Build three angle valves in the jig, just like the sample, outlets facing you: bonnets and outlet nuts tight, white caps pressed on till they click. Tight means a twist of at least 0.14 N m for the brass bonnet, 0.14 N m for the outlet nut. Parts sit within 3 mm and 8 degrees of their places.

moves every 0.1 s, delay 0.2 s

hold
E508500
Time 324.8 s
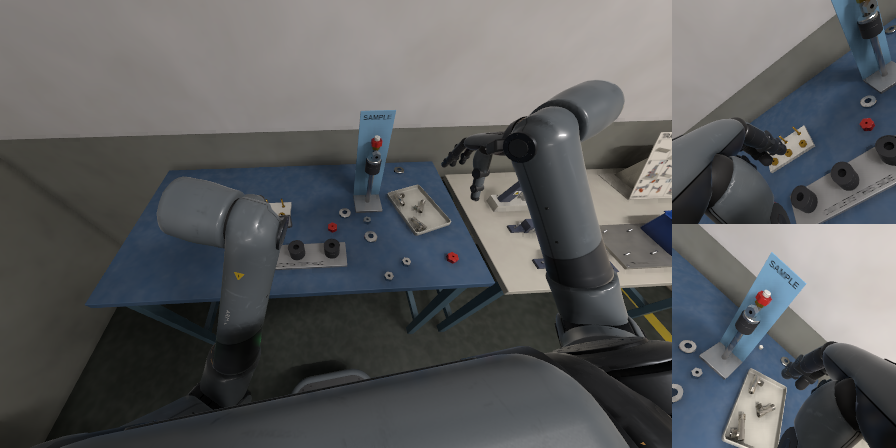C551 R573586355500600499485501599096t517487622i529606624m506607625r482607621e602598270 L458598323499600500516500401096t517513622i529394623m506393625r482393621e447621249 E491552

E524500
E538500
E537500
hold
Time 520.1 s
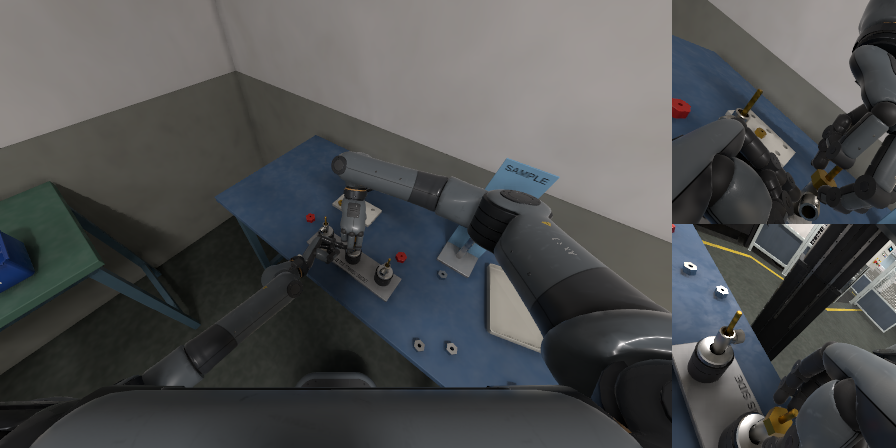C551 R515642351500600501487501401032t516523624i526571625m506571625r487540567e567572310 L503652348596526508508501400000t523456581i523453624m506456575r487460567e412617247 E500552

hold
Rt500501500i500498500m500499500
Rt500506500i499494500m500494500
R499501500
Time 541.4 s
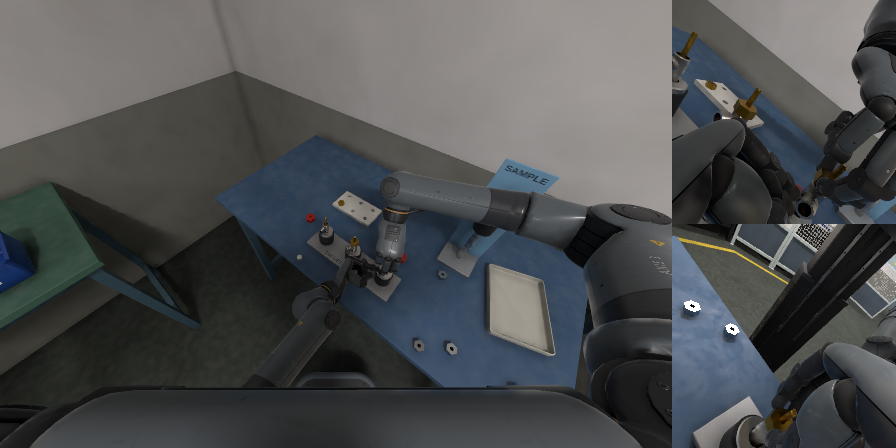C551 R537642331502600501461502408017t516530623i525564625m506563624r487540563e600566295 L526652328596527508509501400000t523456581i524452624m506456575r487460567e436622225 E500552

R500499500501555500500 Li500502499
R500500500500552500500r500501498e524483468
R500500500501548501500
R500500500501544501500 Li500501500
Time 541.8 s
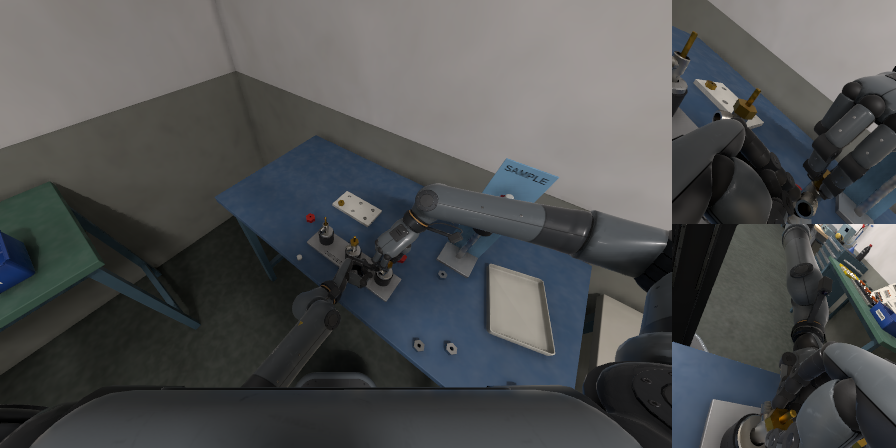C551 R538642331503600500405503468017t516530623i525563625m506563624r487540559e613562281 L526652328596527508508501400000t523456581i524452624m506456575r487460567e436622226 E500552

R499500499501540501500r500501499e512500474
R499499499501538500500e509520470
R499499499501539500500
R499499499501542500500r500501499e501538470
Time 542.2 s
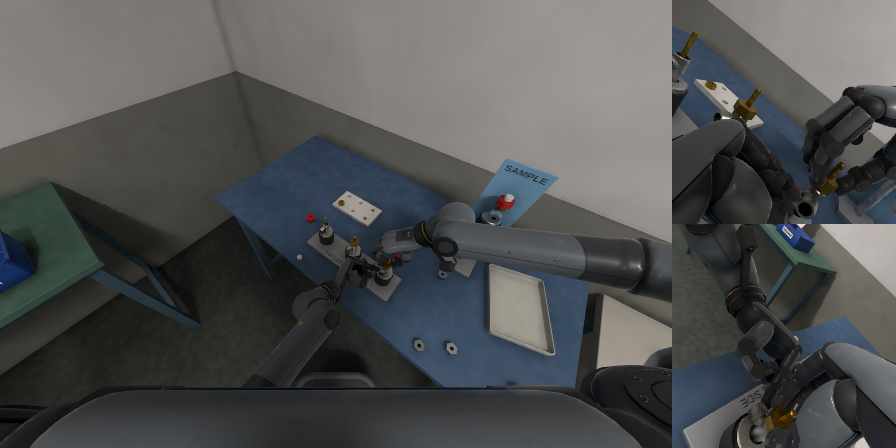C551 R538642332502600500406502534017t516530623i525563625m506563624r487541558e619558270 L526652328596527508508501400000t523456581i523453624m506456575r487460567e437622226 E500552

R498499500501544500500
R499499501501549500500
R500499501501554500500
R500499501501556500500
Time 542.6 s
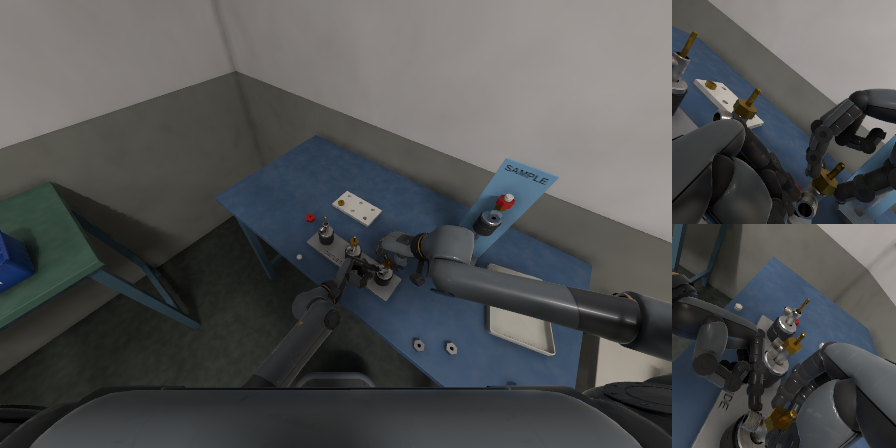C551 R537643331502600499443502582017t516530623i525563625m506563624r486543557e619574257 L526652328596527508508501400000t523456581i523453624m506456575r487460567e437622225 E500552

R499499501501556499500e457555505
R499499501501556499500 Li500502499
R499499501501550499500
R499499500500530498500
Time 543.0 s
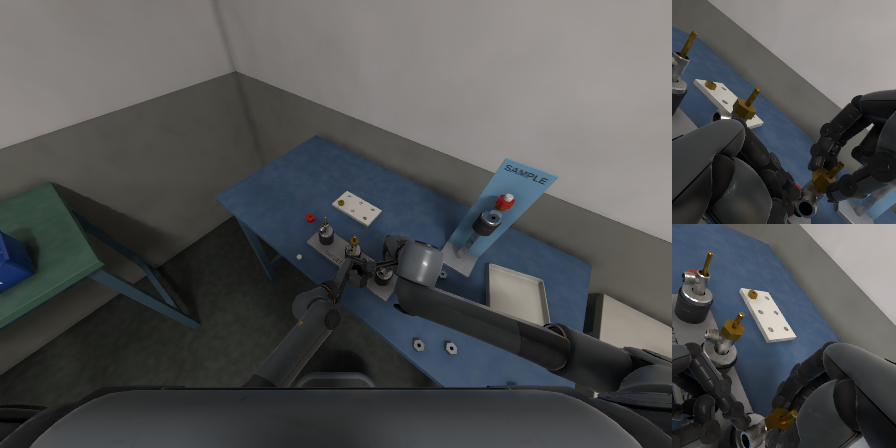C551 R537643331501600500521500598017t516530623i525563625m506562624r486543556e606598254 L526652328596527509509501400000t523456581i524452624m506456575r487460567e437622226 E500552

Li500501500
hold
R500499500500500500500
hold
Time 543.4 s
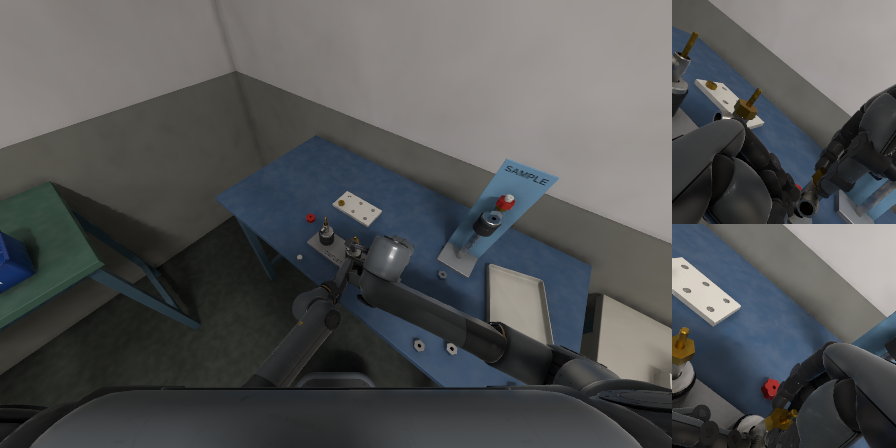C551 R537643331502600500563498577017t516530623i525564625m506562624r486543556e592609257 L526653328596527508509501400000t523456581i523453624m506456575r487460567e437622225 E500552

R499499500
hold
Li500501499
Rt503517494i499489496m500492496
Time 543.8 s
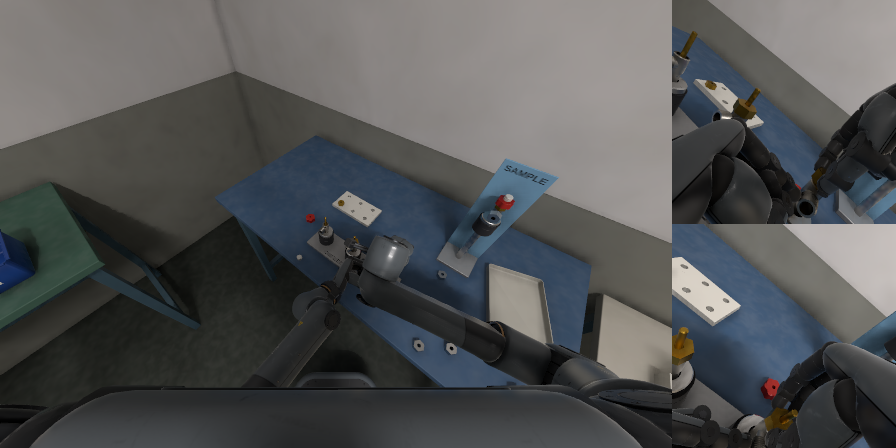C551 R537643331502600500563499577017t516530623i525564625m506562624r486543556e592609258 L526652328596527508509501400000t523456581i523453624m506456575r487460567e437622226 E500552

Rt501507499i500496499m500497499
R500498500t500499500i500501500m500501500 Li500500499
Rt500499500 Li500499500
Rt500499500i500502500m500502500
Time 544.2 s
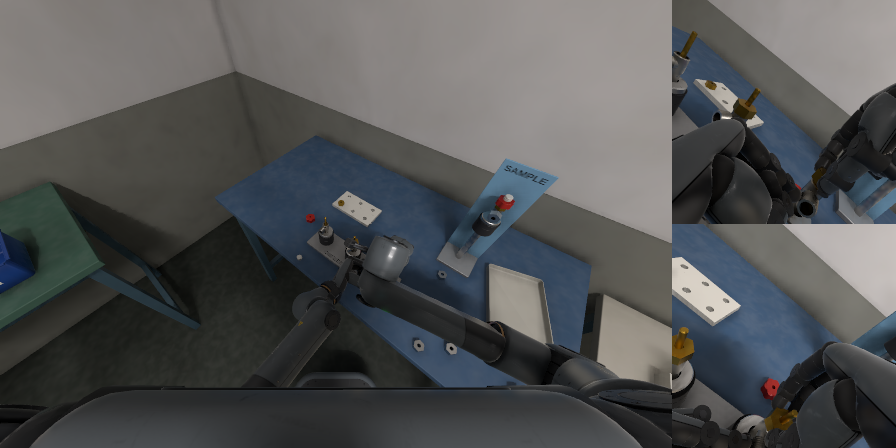C551 R537643331502600500563498577017t516529623i525564625m506563624r486543556e592609258 L526652328596527508509501400000t523457581i523453624m506456575r487460567e436622226 E500552

Rt500499500i500502500m500502500
Rt500496500i501506500m500506500r500500501
Rt501495500r500499505
hold
